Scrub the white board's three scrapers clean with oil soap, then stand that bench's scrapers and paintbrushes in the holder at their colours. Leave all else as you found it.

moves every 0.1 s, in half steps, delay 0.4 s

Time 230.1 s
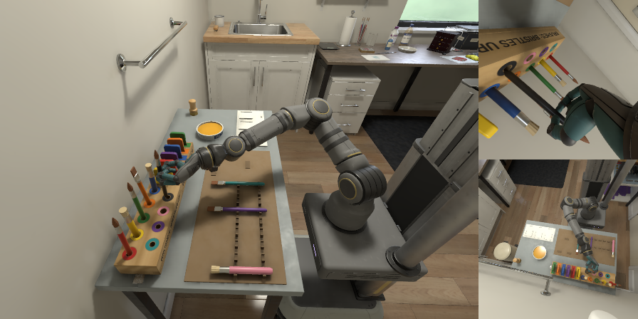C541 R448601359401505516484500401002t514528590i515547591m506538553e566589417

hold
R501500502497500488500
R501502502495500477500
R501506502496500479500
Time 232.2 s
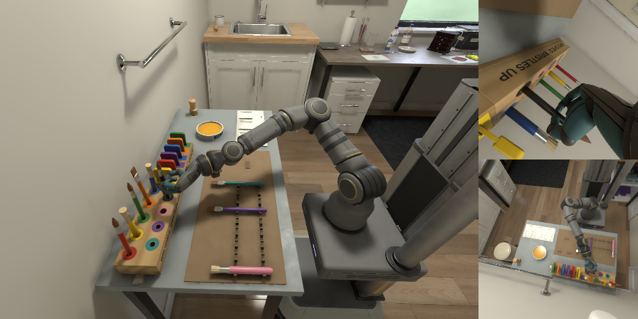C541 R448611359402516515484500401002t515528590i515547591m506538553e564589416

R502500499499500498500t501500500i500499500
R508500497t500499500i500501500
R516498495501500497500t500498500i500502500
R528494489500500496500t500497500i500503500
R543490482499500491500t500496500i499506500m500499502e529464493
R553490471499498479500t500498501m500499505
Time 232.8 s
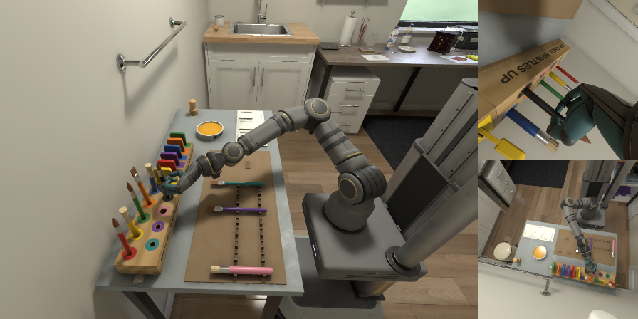C541 R449612359403517515485499401003t515527590i515548592m506538553e565588416

R557492463497496466500i499504500
R557494456496496457500m500500505
R555496452497496454500m500500505
R552498447497496454500
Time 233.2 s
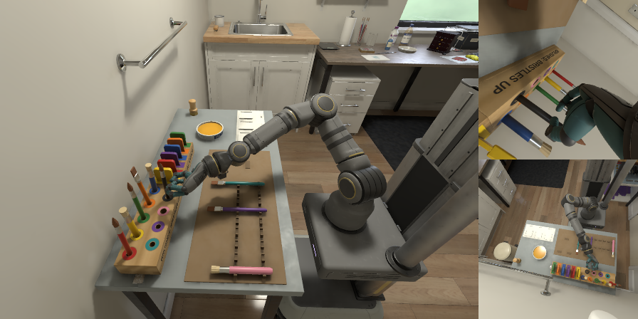C541 R456611356404523515485500401009t515524590i515553592m506537555e570581414

R549500447497496454500
R549502447497496454500
R546504446497496454500
R543506446494496454500
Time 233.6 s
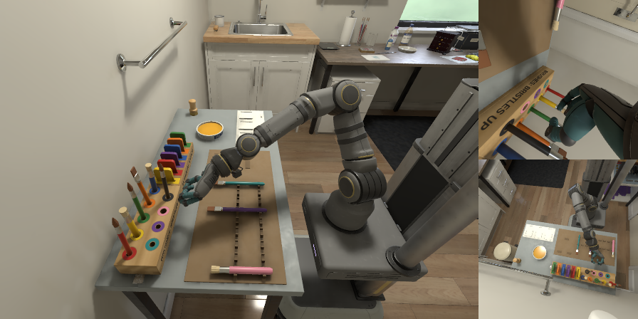C541 R467611347413548512488502401009t515524591i514555592m506537561e577564399

R542508444494496454500
R542510447497496454500
R541512445497496454500
R539516446497496454500
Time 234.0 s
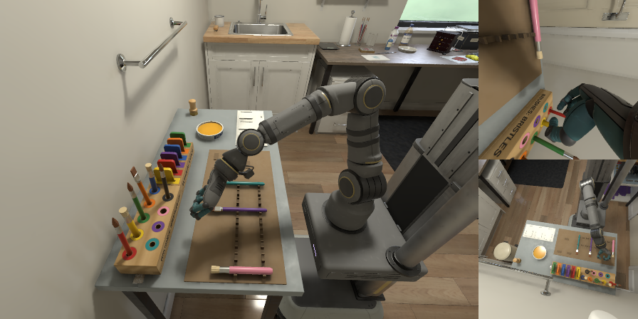C541 R475612338428569509490503401009t515524591i514555592m506537562e580558387

R538520444495496456500
R536524446497496454500
R535528447497496454500
R531534449497496454500
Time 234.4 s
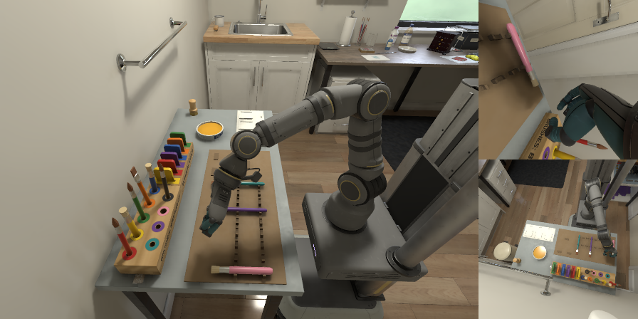C541 R485615326455589505494502400009t515524591i514555592m506537562e576557378

R529540453496498457500
R522546464497498466500
R515546476496498476500
R507530488
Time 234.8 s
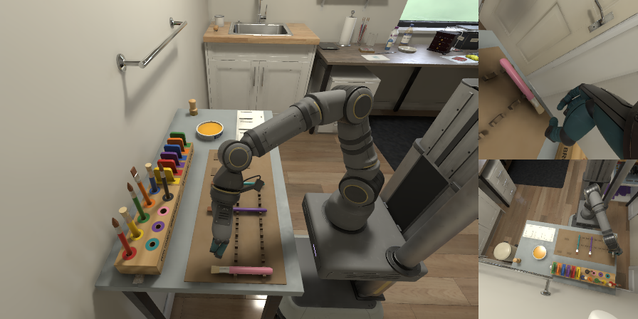C541 R492620317479598502497502400009t515524591i514555592m506537562e569559378

R502512496
R500502500
R501500502500500500500
hold
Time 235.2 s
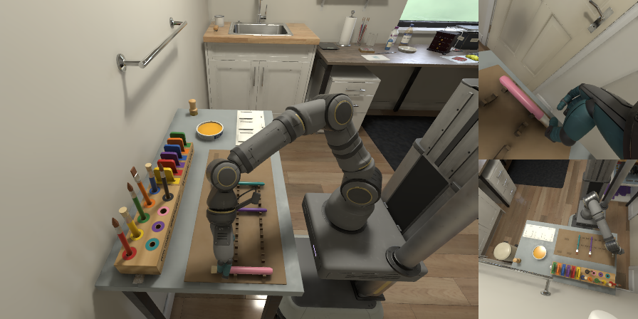C541 R496629310500600500498500400009t515524591i514555592m506537562e558565377

R498502501t500498500i500503500
R498520501t500497500
R498538501
R501546502
R499540503
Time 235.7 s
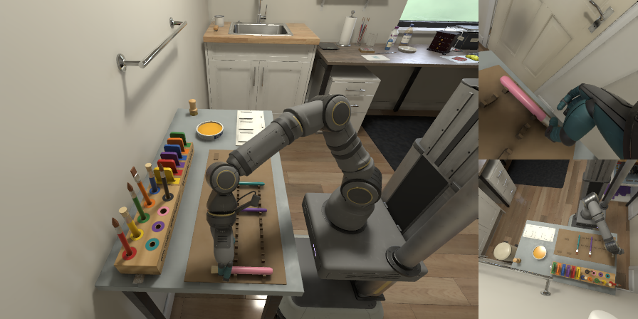C541 R496629310500600500498500400010t515524591i514555592m506537562e558565377

R500524500
R500510500
hold
hold
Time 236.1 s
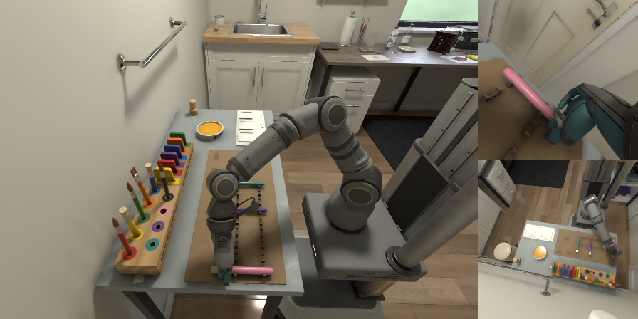C541 R496637310500600500498500400014t515521591i514558592m506537562e556567378

hold
Rt500505500i500495500
hold
Ri500495500
Ri501495500
Rt500501500i501495500
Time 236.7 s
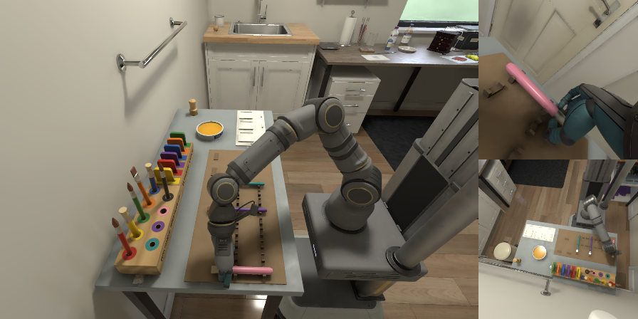C541 R496638310500600500498500400013t515521591i514558592m506537562e555568378

Rt500498499i500499499
Rt500501498i500498498
Rt501504497i501495497m500500497
Rt500506497i501493496
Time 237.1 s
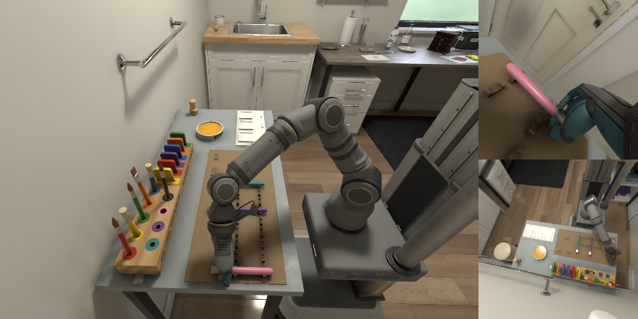C541 R496638310500600500498500400006t515526591i515552592m506537562e555568378

Ri501494497
R499490503t500506498i501493497m500500497
R499472503
R498456504499500503500m500500497
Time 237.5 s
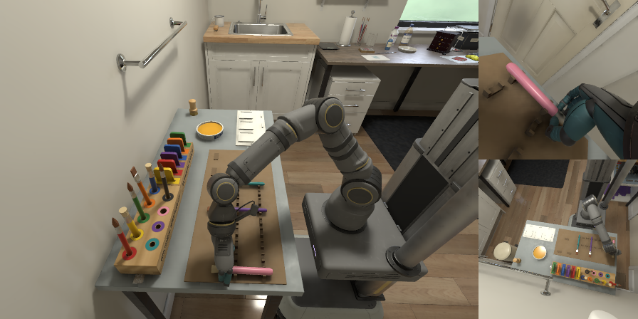C541 R496638310500600500498500400005t515526589i515550591m506537561e555568378

R495446508500500507500t501507498i502492497m500500497
R492442510501502516500
R488436515503502527500
R486434519503504538500m500501498
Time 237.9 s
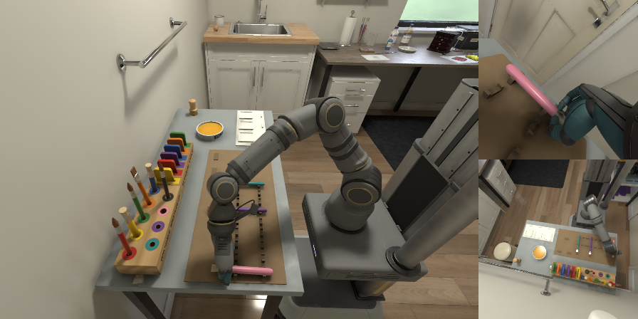C541 R496635310500600500498500400004t515526590i515549591m506537557e557566378

R482436524504504543500
R478440529505504544500
R473442532504502543500
R468446535504502543500
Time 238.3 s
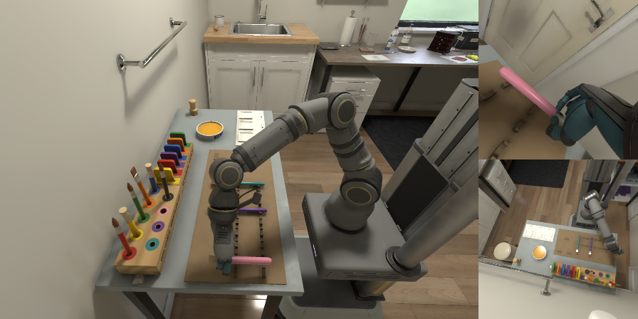C541 R494624312487599501497501400004t515526590i517549592m506537555e565561377

R465452537502504544500
R461456539503504546500
R459462543505504544500e538492482
R457466544505504544500e520498513
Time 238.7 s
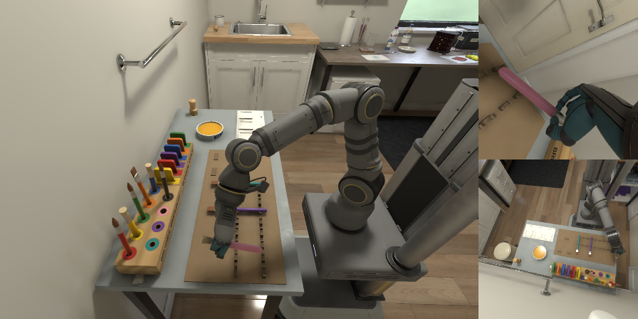C541 R490614316463593504495502400005t515526590i517549592m506538553e575556375

R453468545505504544500e507504543
R451468546503504546500e498510559
R451472546502504544500
R450476544502504544500
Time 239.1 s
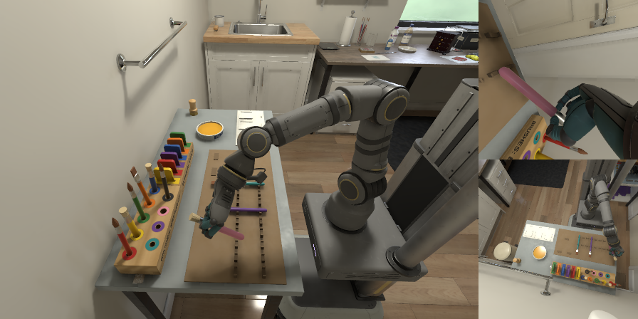C541 R481604324436576507492503400005t515526590i517549592m506538553e585554372

R448480545503504546500
R445484543505502544500
R443486544505502544500
R441490541504504543500
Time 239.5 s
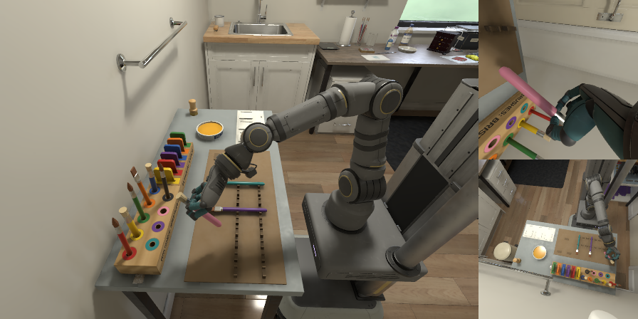C541 R471598333417555510489502401005t515526590i517549592m506538553e583556383

R439492538502504544500
R440496532502504539500
R443500525502502529500
R457508514502502518500t502507497
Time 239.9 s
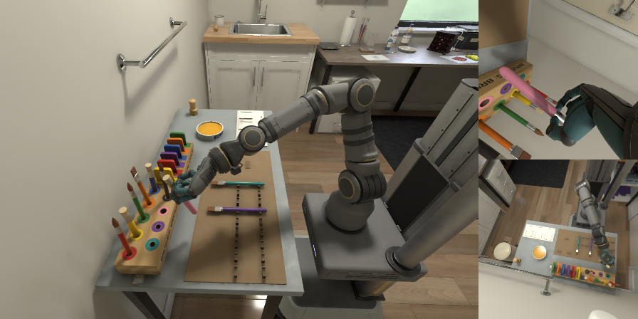C541 R461594341405529513487501401005t515526590i517549592m506538553e574566399

R477518505
R494522502
R500522500
R500516500
